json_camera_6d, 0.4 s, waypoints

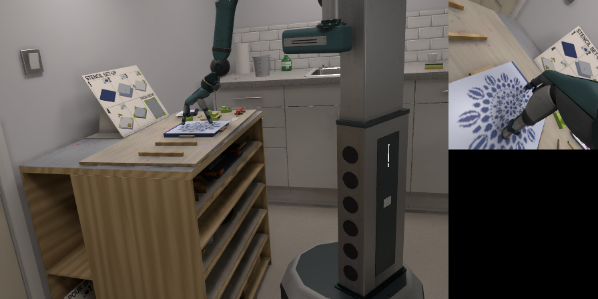R -111 -113 1590, 9 94 32, -99 5 13, 67, tips 16 -9 124, 15 103 125, 7 43 74. Base. Camera 1227, -9 -96 -28
{"arm": {"position": [-0.111, -0.113, 1.590], "rotation": [-0.103, 0.333, -0.937, -0.990, 0.051, 0.128], "gripper": 0.067, "thumb": [0.016, -0.009, 0.124], "index": [0.015, 0.103, 0.125], "middle": [0.007, 0.043, 0.074]}, "base": [0.000, 0.000, 0.000]}

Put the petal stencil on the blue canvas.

{"arm": {"position": [-0.112, -0.113, 1.589], "rotation": [-0.146, 0.311, -0.939, -0.985, 0.047, 0.168], "gripper": 0.068, "thumb": [0.015, -0.010, 0.124], "index": [0.015, 0.104, 0.125], "middle": [0.007, 0.043, 0.074]}, "base": [0.000, 0.000, 0.000]}
